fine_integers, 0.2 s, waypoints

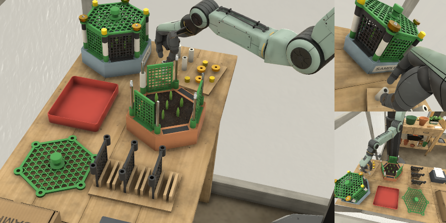R 328 -618 78, 12 -4 -99, 12 -99 5, 13, tips 20 34 149, 21 79 150, 8 52 89, -14 48 80. Camera 939 583 1038, -35 -66 -67, -90 44 3
32829,-61757,7752,30840,1917,1753,1301,1969,3358,14863,2061,7890,14996,791,5248,8928,-1351,4825,7968

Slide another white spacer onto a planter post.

32880,-61705,6233,30772,1916,1670,1292,1964,3384,14862,2013,7868,14996,785,5259,8951,-1353,4801,7919
